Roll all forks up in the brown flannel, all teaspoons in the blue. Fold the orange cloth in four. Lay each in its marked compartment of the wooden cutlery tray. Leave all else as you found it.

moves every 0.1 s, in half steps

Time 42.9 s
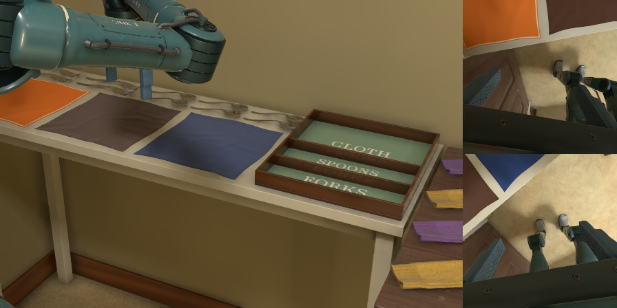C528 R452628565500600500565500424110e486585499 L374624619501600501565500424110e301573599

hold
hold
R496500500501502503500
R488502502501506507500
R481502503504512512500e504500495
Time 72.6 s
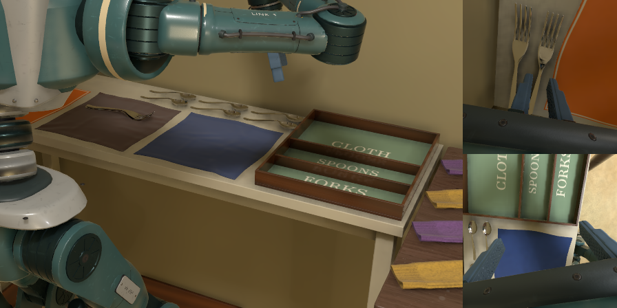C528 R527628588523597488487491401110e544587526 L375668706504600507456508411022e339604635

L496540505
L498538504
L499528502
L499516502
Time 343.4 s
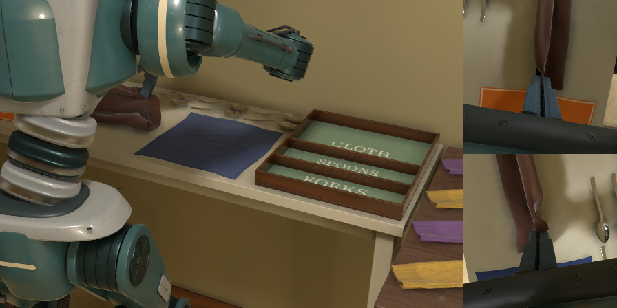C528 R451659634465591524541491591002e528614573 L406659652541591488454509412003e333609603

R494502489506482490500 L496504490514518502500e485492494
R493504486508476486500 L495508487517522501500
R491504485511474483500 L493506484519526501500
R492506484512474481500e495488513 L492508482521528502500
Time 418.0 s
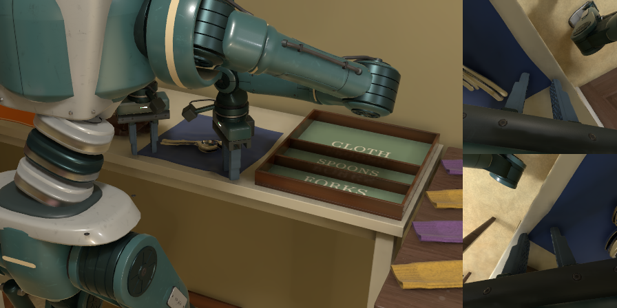C528 R501678571500600500469500595032e560611525 L454678595500600500404500472032e382625615

R499500508 L507500503
R499500508500500500497 L508500501500500500497
R499500508 L508500501
R498500506500500500497 L506502502500500500497
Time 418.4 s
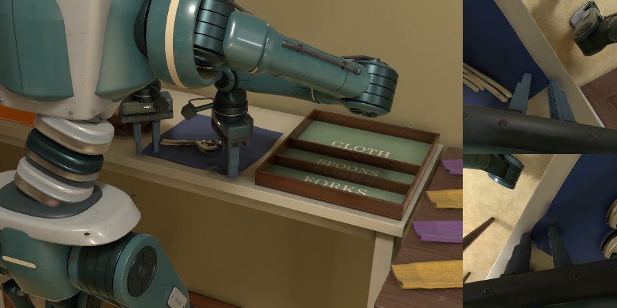C528 R501678572500600500469500595026e559611526 L456678595499600500404499472026e384625615

R498500506 L506502502
R497500507500500500497 L507500503500500500497
R499500508 L507500503
R500500504500500500497 L504500502500500500497
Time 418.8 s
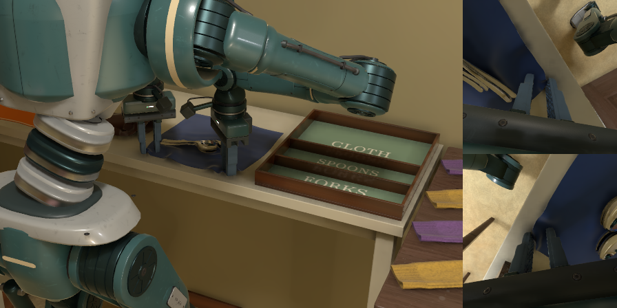C528 R500678574500600500469500595020e559612528 L457678596499600500404499472020e385625615

hold
R500500500500500500497 L500500500500500500497
hold
R500500500500500500497 L500502500500500500497
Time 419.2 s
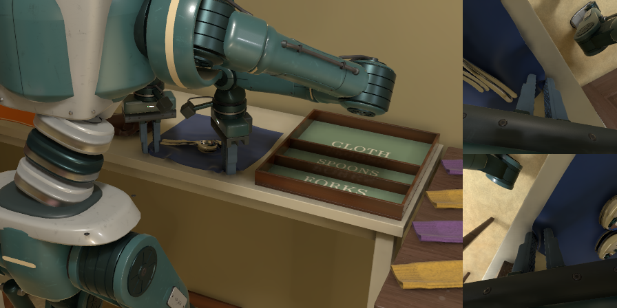C528 R500678574500600500469500595014e559612528 L458678596499600500404499472014e385625615

hold
R500500500500500500497 L500500500500500500497
hold
R500500500500500500497 L500500500500500500497
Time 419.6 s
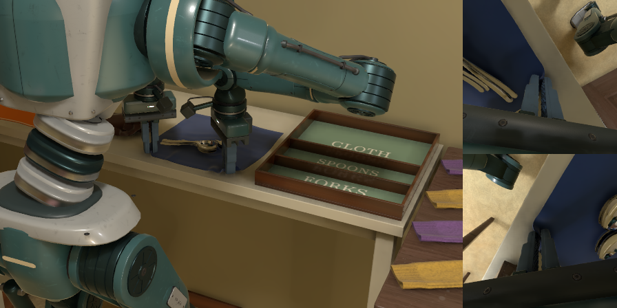C528 R500678574500600500469500595006e559612528 L458678596499600500404499472006e385625615

hold
hold
hold
hold
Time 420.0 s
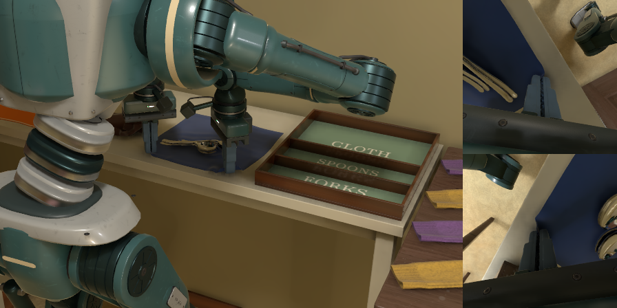C528 R500678574500600500469500595002e559612528 L458678596499600500404500472002e385625615

L500502500500500500507
R500498500502504501500 L500500500499498497500
R502494501502506505500 L500496500498494495500
R501488503503512510500 L502490501495488491500
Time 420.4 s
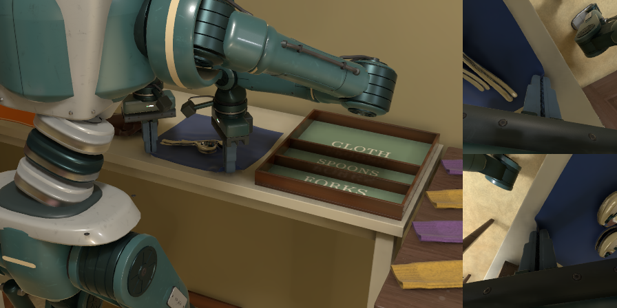C528 R500677574499600501471499596002e559611526 L458677596501600500404501471002e384625615

R500482504505518515500 L503484503490484487500
R502478505506522518500 L502482505489478485500
R503476503505524519500 L502482505487476484500
R504480506505524519500 L504482506487476484500
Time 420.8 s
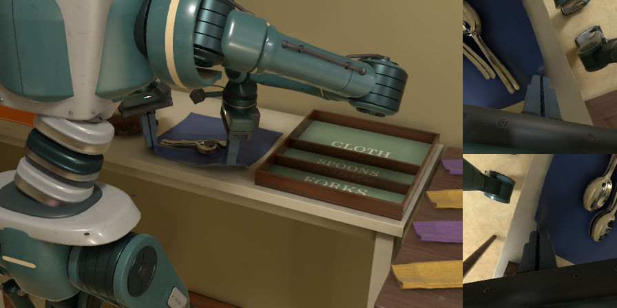C528 R501673575488599505485493599002e562608520 L458674597511599494410508458002e377625614

R503484508504524517500 L504484506488476487500
R503486508502522516500 L503488508489478489500
R505486509502520516500 L503492508487480490500
R505488509499520517500 L503492508487478490500
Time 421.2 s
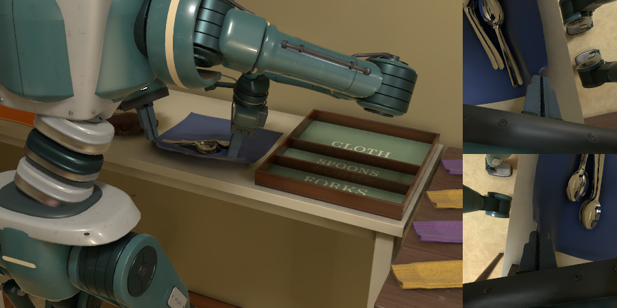C528 R502669577475596511506490599002e564605514 L459671599524596486420511441002e371626612

R504490510499520517500 L503492508487478490500
R506492511498520514500 L505492509486480492500
R506492511495518513500 L506492511486480497500
R505494513493518512500 L504494510487480499500
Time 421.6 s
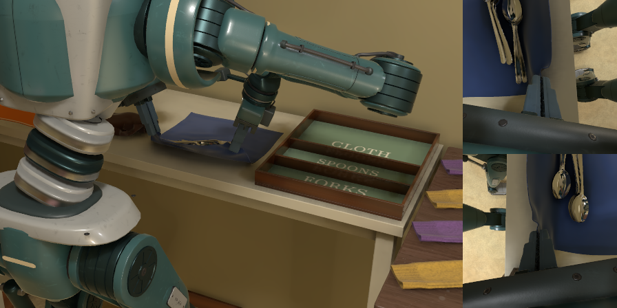C528 R503667579466593514521494598002e564604511 L460669601532593481432508427002e368627611

R507494514492520510500 L504496510488480502500
R507494514493520508500 L506496511488480502500
R508496516491518507500 L508496512488480504500
R507498516491518507500 L508496512488480504500
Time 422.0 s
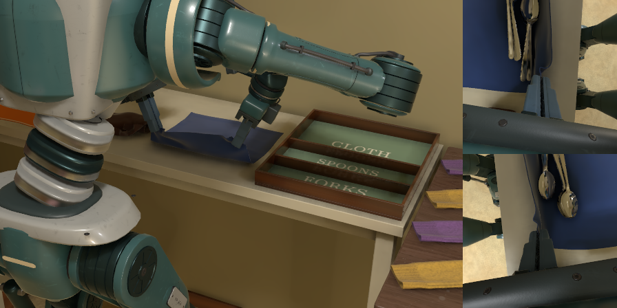C528 R505666583461591513535502593002e564604512 L461668603534591477444500417002e368628610

R507498514491520507500 L505496513488478504500
R507498514491520505500 L504498512490478504500
R507500514490522504500 L506500511491478507500
R505502513487522501500e499498517 L506502511492478510500
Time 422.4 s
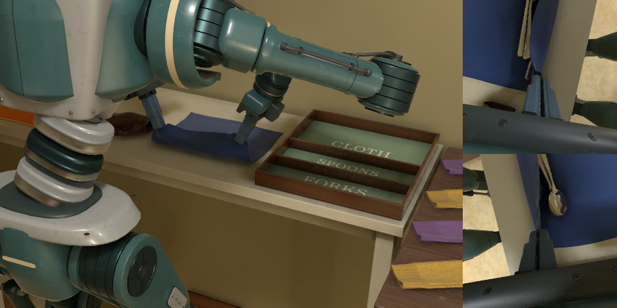C528 R506665586459590512549510586002e564605513 L462667606534591475458491409002e369628610

R506504511484522498500 L504502510492476514500
R506504511483522495500 L505504509492476519500
R504504510481522494500 L505504509492476520500
R504504510479522494500 L505504509494478521500
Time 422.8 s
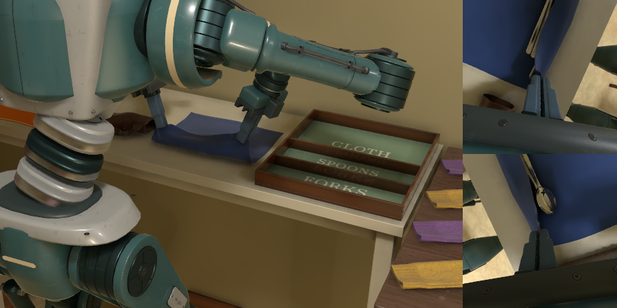C528 R507666588463593507563520575002e563606519 L464668608527593475477481404002e375628611

R504504510480520492507 L505504509494480521500
R505506509480520490500 L505504509495480522500
R503506508479518489500 L503506508495480524500
R503506508477516488500 L503506508496482526500
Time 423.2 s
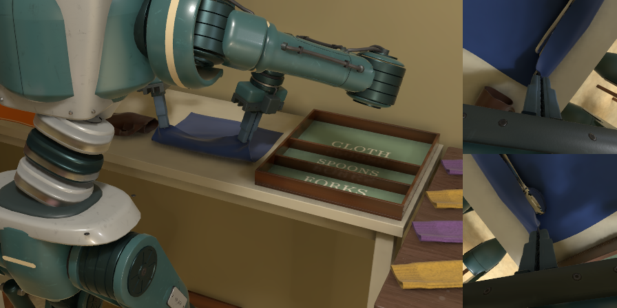C528 R508667590469595498574525562002e561607527 L464669609517595474494475403002e382627613

R505508509475516488500 L504508506495482528500
R505510509473518487500 L506508507496482531500
R503508510474516485500 L505508509496482531500
R501508507474514485500 L504508506495484528500
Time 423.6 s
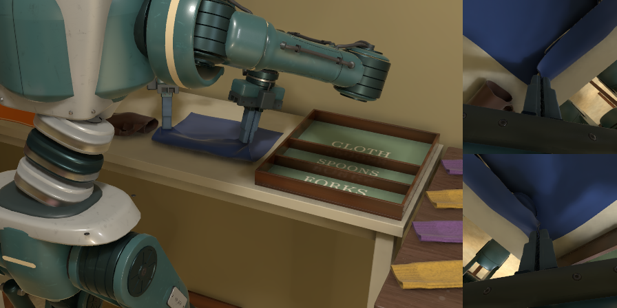C528 R509669592478596480585529545002e557608537 L466671611497596471516472405002e393625614

R504508506475514488500 L503510503494486526500e542484504
R502506505480512490500 L503508503495490522500e534478507
R501504503488506493500 L500504504498492514500e523480507
R501502503493504497500 L499502502499496508500
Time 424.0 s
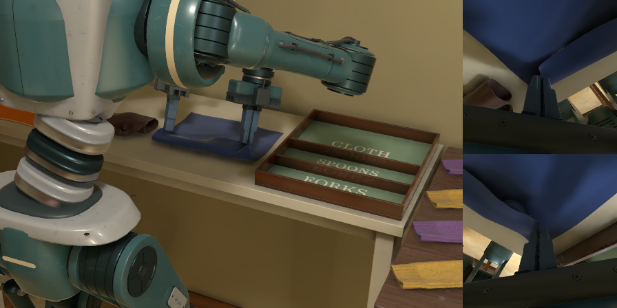C528 R509671593483593467590528533002e552609544 L466672612485593467529472408002e401621615

L500500500
hold
hold
hold
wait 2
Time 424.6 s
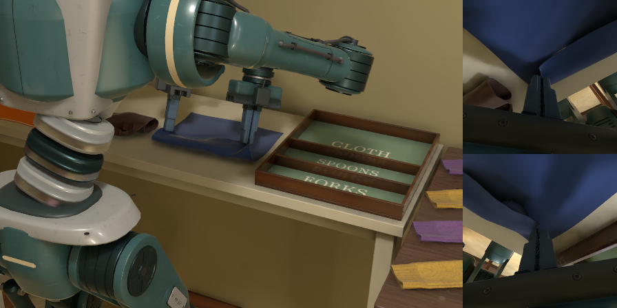C528 R510671593483593466591528532002e552609545 L466672612484593466529472409002e401621615

R500502500497500501500 L499502502497498501500
R501504503495500502500 L501504503495498502500
R502508505492500503500 L503504503492500503500
R504508506490500504500 L503504503491500505500
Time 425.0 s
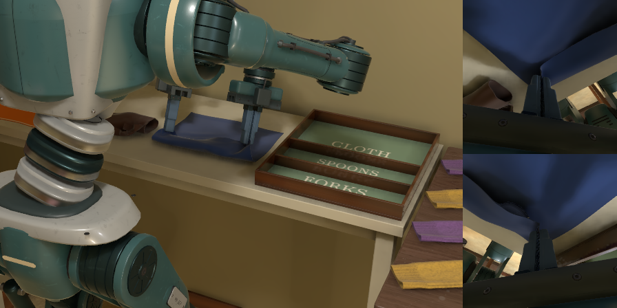C528 R510672594482591463590531531002e551610547 L466673612482591463530469410002e403621615

R504508506490500504500 L503506503489500506500
R504508506490500504500 L502508505489500506500
R502506505491500505500 L501504503491500505500
R500504504495500502500 L501502503
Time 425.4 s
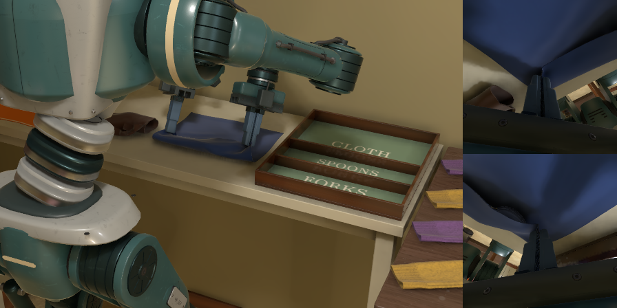C528 R510673595478587456589537528002e548611550 L467674613479587456532463413002e407620614

R501502503497500501500
L500502500500500500500
hold
hold
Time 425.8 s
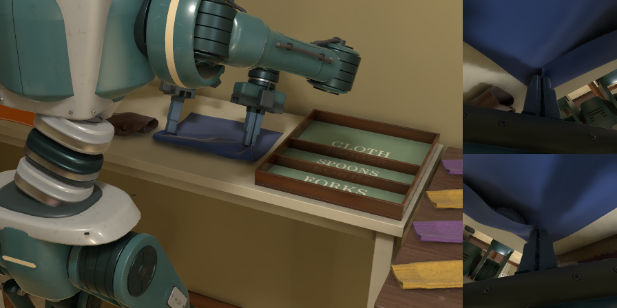C528 R511673596478586455588537528002e547611551 L467675613478587455532463413002e408620613

hold
R502500501500500500510 L499500502499500502510
R504500502500500500509 L498500504
R504500502 L498500504
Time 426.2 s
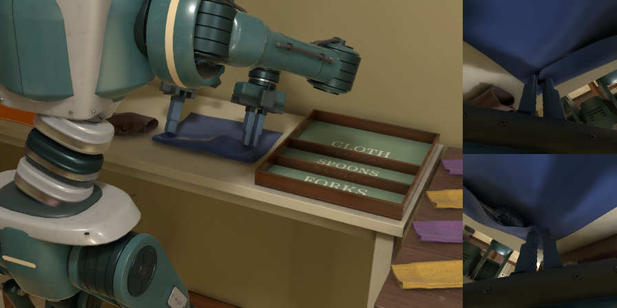C528 R511674596478586455588537528011e547611551 L467675614478586455532463413012e408620613

R506500502 L498498506
R507492505 L499492508
R508484507 L502484512e500482511
R509476510 L503476514e501470518
